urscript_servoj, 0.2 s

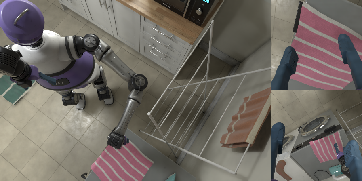R joints 154 -1 -101 70 -26 102 -108, 304 57 1396, 0 0 -100, 0 100 0, 100. L joints 73 43 -67 79 -105 99 -158, 573 317 988, -1 0 -100, 18 98 0, 70. Torso joints 287. Camera 609 413 2104, -28 4 -96, 17 99 -1
servoj([2.6897, -0.0201, -1.7674, 1.2177, -0.4506, 1.7851, -1.8909]) # right
rq_move(0) # right
servoj([1.2664, 0.7429, -1.1613, 1.3724, -1.8286, 1.7283, -2.7548]) # left
rq_move(77) # left
set_torso([0.287])

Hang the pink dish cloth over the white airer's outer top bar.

servoj([1.2538, 0.7248, -1.1700, 1.3434, -1.8472, 1.6973, -2.7665]) # left
